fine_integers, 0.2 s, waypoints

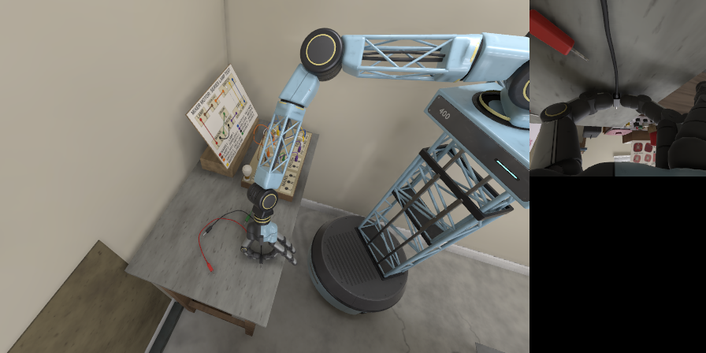R 696 37 806, 8 44 -90, -96 29 6, 9, tips 0 -19 157, 30 125 157, 0 14 160, -30 125 157. Base. Camera 820 333 1732, -20 -58 -79, -96 26 6
69554,3654,80595,-16399,22370,4527,944,0,-1922,15692,3034,12451,15666,0,1352,16038,-3034,12454,15674,0,0,0

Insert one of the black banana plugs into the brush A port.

69305,3734,80223,-16394,22414,4646,565,0,-1822,15692,3034,12251,15866,0,952,15838,-3034,12254,15874,-2,-2,2
